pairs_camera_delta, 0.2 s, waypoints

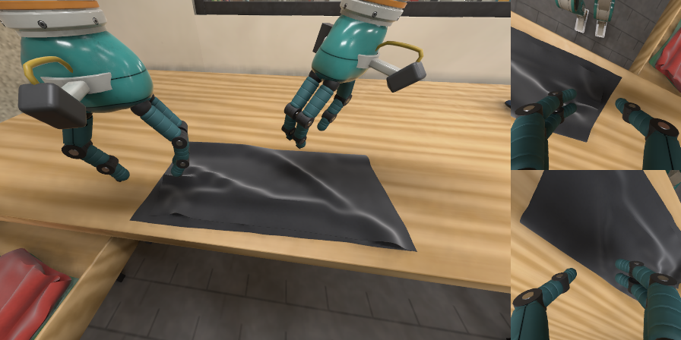R 96 -70 294, -14 62 77, -78 41 -47, 55, tips 0 -37 145, 12 36 147, -12 36 146. L -148 -5 237, 0 71 71, -97 18 -18, 55, tips 0 37 146, 12 -35 147, -12 -36 147. Base. Head -5 45. Camera 1046, 0 -71 -71

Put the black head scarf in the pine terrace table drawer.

R: position x=-8 y=-3 z=+5 rotation rx=-4.5 ry=+5.0 rz=+4.9 thumb thumb_x=+0 thumb_y=+0 thumb_z=+0 index index_x=+0 index_y=+0 index_z=+0 middle middle_x=+0 middle_y=+0 middle_z=+0 | L: position x=+20 y=+3 z=-3 rotation rx=+0.0 ry=+1.8 rz=+1.8 grip=+1 thumb thumb_x=+0 thumb_y=+0 thumb_z=+0 index index_x=+0 index_y=+0 index_z=+0 middle middle_x=+0 middle_y=+0 middle_z=+0 | base forward=+0 left=+0 turn_left=+0.0 | head pan=+0.1 tilt=-0.1
